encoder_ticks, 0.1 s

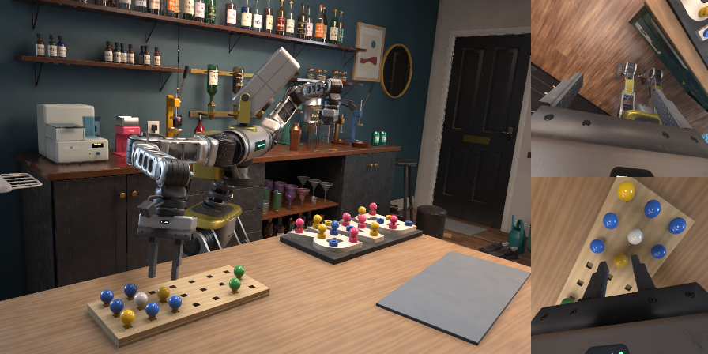R joints 80 114 -82 73 -94 77 38, 169 -758 83, 6 -25 -97, -98 -22 0, 37. L joints -16 126 48 115 -47 97 -132, 314 254 284, 0 0 -100, 0 -100 0, 110. Torso joints 372. Base. Camera 619 -1512 473, -30 93 -20, 95 31 6
2953,3341,1110,2876,973,2929,2477,37,1870,3479,2596,3355,1516,3155,546,110,372,0,0,2048

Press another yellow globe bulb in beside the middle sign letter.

2953,3340,1104,2876,974,2922,2478,37,1870,3480,2596,3355,1517,3155,546,110,372,0,0,2048
